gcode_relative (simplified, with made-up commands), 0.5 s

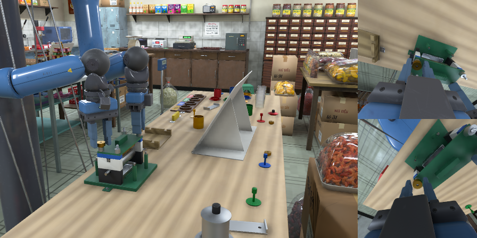R 312 -140 957, 0 0 -100, 62 79 0, 31. L 367 9 957, 0 -1 -100, 11 -99 1, 31. Base. Camera 750 -898 1273, -25 93 -28, 96 27 1

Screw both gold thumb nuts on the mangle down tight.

T1 G91 G1 X0.0 Y0.0 Z0.0 A0.0 B0.0 C0.2 S2.9
T2 G91 G1 X-0.8 Y0.0 Z-0.3 A0.0 B0.0 C0.2 S0.2
